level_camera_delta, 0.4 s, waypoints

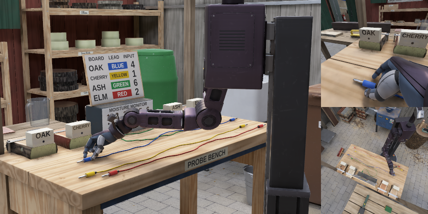R -251 460 1507, -42 76 -49, -72 4 69, 16, tips 12 20 105, 13 60 105, 5 37 62, -9 34 55, -18 33 50. Base. Camera 478, 0 19 98, 100 0 0

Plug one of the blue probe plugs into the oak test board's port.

R499507499500500500500t500499500i499500500m500500500r500500500l501500499 B500500500
